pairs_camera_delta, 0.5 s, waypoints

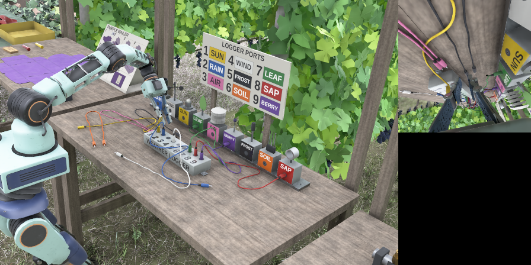R -147 -57 1974, 34 93 -16, 83 -22 51, 20. Base. Camera 922, 5 -89 -45

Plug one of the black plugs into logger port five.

position x=-2 y=+7 z=+10 rotation rx=-2.0 ry=-2.7 rz=-2.9 | base forward=+0 left=+0 turn_left=+0.0
